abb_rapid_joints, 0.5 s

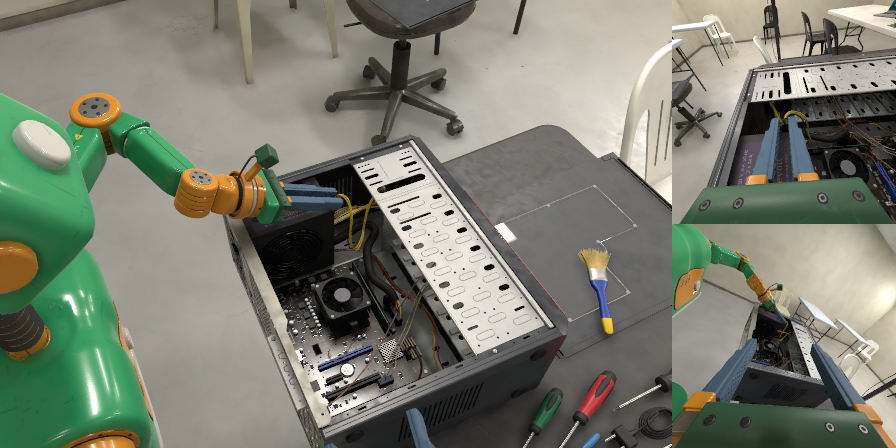R joints 25 61 29 87 -47 102 -69, 328 -241 308, 30 94 -18, 89 -20 42, 80. L joints 93 62 -97 133 -155 69 84, 486 170 174, 89 -4 -46, -5 -100 0, 12. Torso joints 673. Camera 198 -420 908, 28 57 -77, 89 -45 0
T_ROB_R: MoveAbsJ [25.5,61.2,29.2,87.2,-46.7,102.3,-68.7], vmax, fine, tool0;
T_ROB_R: g_MoveTo 80.0;
T_ROB_L: MoveAbsJ [92.6,61.6,-96.7,132.9,-154.8,69.0,83.6], vmax, fine, tool0;
T_ROB_L: g_MoveTo 12.2;
Set_torso [673.4];

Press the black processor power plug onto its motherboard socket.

T_ROB_R: MoveAbsJ [25.1,61.2,29.9,87.6,-46.5,102.4,-68.4], vmax, fine, tool0;
T_ROB_L: MoveAbsJ [100.0,59.2,-93.0,127.2,-131.1,71.6,72.9], vmax, fine, tool0;
T_ROB_L: g_MoveTo 10.4;
